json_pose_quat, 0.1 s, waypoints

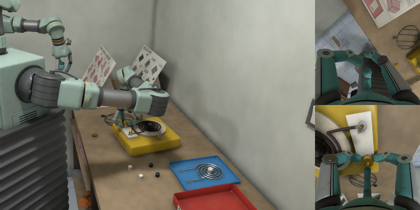R 479 -206 82, 0 0 -100, -34 94 0, 32, tips 0 -24 132, 21 12 133, -21 12 133. L 536 216 239, 26 0 -97, 68 -71 18, 10, tips 0 -1 147, 16 -9 108, -17 -9 108. Base. Camera -585 -945 756, 81 44 -40, 50 -86 8
{"right": {"position": [0.479, -0.206, 0.082], "rotation": [0.002, -0.171, 0.985, 0.002], "gripper": 0.032, "thumb": [0.000, -0.024, 0.132], "index": [0.021, 0.012, 0.133], "middle": [-0.021, 0.012, 0.133]}, "left": {"position": [0.536, 0.216, 0.239], "rotation": [0.051, 0.916, 0.380, 0.119], "gripper": 0.010, "thumb": [0.000, -0.001, 0.147], "index": [0.016, -0.009, 0.108], "middle": [-0.017, -0.009, 0.108]}, "base": [0.000, 0.000, 0.000]}

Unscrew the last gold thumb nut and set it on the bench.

{"right": {"position": [0.479, -0.205, 0.082], "rotation": [0.001, 0.129, 0.992, 0.001], "gripper": 0.031, "index": [0.020, 0.012, 0.133], "middle": [-0.020, 0.012, 0.132]}, "left": {"index": [0.016, -0.009, 0.109]}}
